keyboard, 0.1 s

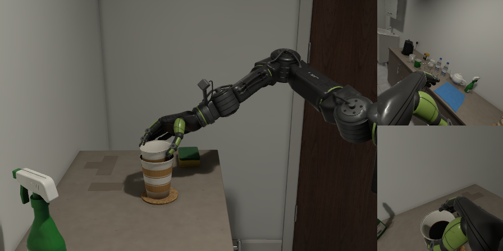R -87 416 1031, -47 60 -65, -83 -4 56, 69, tips 16 6 125, 21 90 126, 4 90 126, -13 106 120, -29 102 104. L 423 178 641, -76 52 39, 51 10 85, 96, tips 15 12 123, 21 -106 124, 4 -106 125, -13 -107 122, -28 -104 102. Camera 556, 0 32 95, 100 1 0

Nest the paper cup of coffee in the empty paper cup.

R> x15
